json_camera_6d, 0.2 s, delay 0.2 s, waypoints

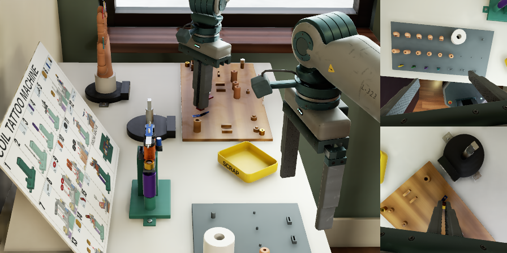R 26 -60 1541, -5 87 49, -68 -39 62, 8. L 180 106 993, -1 86 50, -26 -49 83, 128. Base. Camera 767, 1 -86 -50
{"right": {"position": [0.026, -0.060, 1.541], "rotation": [-0.727, 0.305, -0.615, -0.685, -0.390, 0.616], "gripper": 0.008}, "left": {"position": [0.180, 0.106, 0.993], "rotation": [-0.967, 0.120, -0.226, -0.256, -0.488, 0.834], "gripper": 0.128}, "base": [0.000, 0.000, 0.000]}

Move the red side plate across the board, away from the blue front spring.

{"right": {"position": [0.049, -0.065, 1.538], "rotation": [-0.986, 0.053, -0.158, -0.163, -0.501, 0.850], "gripper": 0.005}, "left": {"position": [0.180, 0.107, 0.993], "rotation": [-0.967, 0.119, -0.227, -0.256, -0.488, 0.834], "gripper": 0.128}, "base": [0.000, 0.000, 0.000]}
